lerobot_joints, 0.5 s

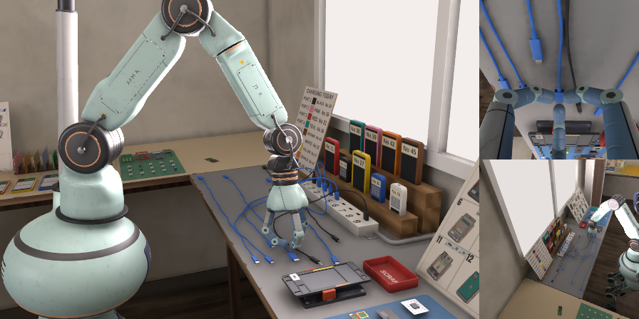R joints 25 28 117 -19 26 28, 369 -233 24, -3 -20 -98, 82 -57 9, 14, tips 0 -15 133, 13 7 133, -13 7 133. Torso joints 277. Base. Camera -63 -1049 515, 34 89 -29, 93 -37 -4
{"j1.pos": 24.6, "j2.pos": 28.0, "j3.pos": 117.1, "j4.pos": -18.8, "j5.pos": 25.8, "j6.pos": 27.8, "grip.pos": 10, "thumb_x.pos": 0.0, "thumb_y.pos": -14.8, "thumb_z.pos": 133.2, "index_x.pos": 13.0, "index_y.pos": 7.0, "index_z.pos": 132.9, "middle_x.pos": -12.7, "middle_y.pos": 7.4, "middle_z.pos": 132.9, "t1.pos": 277.5, "forward.pos": 0.0, "left.pos": 0.0, "turn_left.pos": 0.0}

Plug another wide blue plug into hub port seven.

{"j1.pos": 24.2, "j2.pos": 30.3, "j3.pos": 117.1, "j4.pos": -22.0, "j5.pos": 23.5, "j6.pos": 32.1, "grip.pos": 10, "thumb_x.pos": 0.0, "thumb_y.pos": -15.0, "thumb_z.pos": 133.3, "index_x.pos": 12.9, "index_y.pos": 6.9, "index_z.pos": 133.0, "middle_x.pos": -12.6, "middle_y.pos": 7.3, "middle_z.pos": 133.0, "t1.pos": 277.4, "forward.pos": -0.1, "left.pos": -0.1, "turn_left.pos": 0.0}
